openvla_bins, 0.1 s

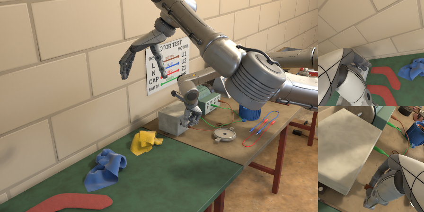R 145 106 1644, -25 92 30, 63 -8 77, 0, tips 18 42 122, 19 62 123, 7 48 68, -11 46 60. L -43 -101 1012, 2 91 41, 100 1 -7, 104, tips 9 10 133, 25 -112 135, 6 -113 135, -11 -113 131. Camera 833, -2 -91 -41

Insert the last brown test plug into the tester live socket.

127 127 129 129 128 129 0 128 128 128 128 128 128 128 128 128 128 128 128 128 128 128 128 128 128 255 128 128 128 128 128 128 128 128 128 128 128 128
